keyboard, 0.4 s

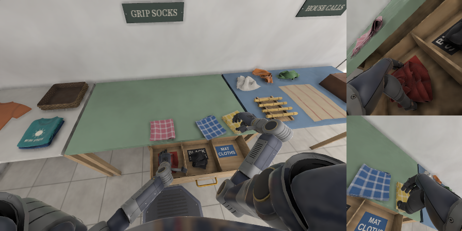R 363 559 367, -1 98 17, -6 -17 98, 31, tips 15 23 124, 21 70 126, 4 70 125, -13 70 122, -27 72 109. L -35 816 232, 0 100 4, 7 4 -100, 96, tips 15 18 120, 21 -108 123, 4 -112 122, -12 -112 119, -28 -109 99. Base. Camera 1491, 0 79 61, 100 0 0

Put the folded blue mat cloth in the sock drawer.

L> r3
